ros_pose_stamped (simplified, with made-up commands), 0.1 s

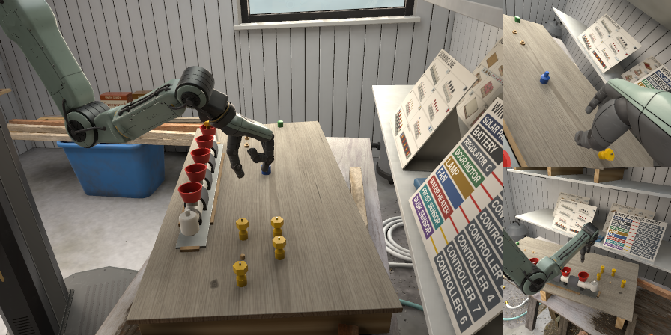R 579 -255 838, 0 1 -100, 99 15 0, 28, tips 19 23 149, 20 89 150, 8 53 89, -13 48 79. Base. Camera 396 -1098 1264, 19 88 -44, 97 -24 -7
pose: {position: {x: 0.5795, y: -0.2552, z: 0.8377}, orientation: {x: -0.650, y: -0.760, z: -0.005, w: 0.003}}
gripper: {position: 0.0283}
thumb: {thumb_x: 0.0193, thumb_y: 0.0232, thumb_z: 0.1488}
index: {index_x: 0.0196, index_y: 0.0888, index_z: 0.1500}
middle: {middle_x: 0.0082, middle_y: 0.0526, middle_z: 0.0895}
ring: {ring_x: -0.0132, ring_y: 0.0483, ring_z: 0.0793}
base: {forward: 0.0000, left: 0.0000, turn_left: 0.000}

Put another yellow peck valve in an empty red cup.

pose: {position: {x: 0.5870, y: -0.3059, z: 0.8296}, orientation: {x: -0.629, y: -0.778, z: -0.003, w: -0.002}}
gripper: {position: 0.0281}
thumb: {thumb_x: 0.0190, thumb_y: 0.0241, thumb_z: 0.1483}
index: {index_x: 0.0191, index_y: 0.0883, index_z: 0.1499}
middle: {middle_x: 0.0081, middle_y: 0.0523, middle_z: 0.0894}
ring: {ring_x: -0.0133, ring_y: 0.0488, ring_z: 0.0787}
base: {forward: 0.0001, left: 0.0000, turn_left: 0.000}
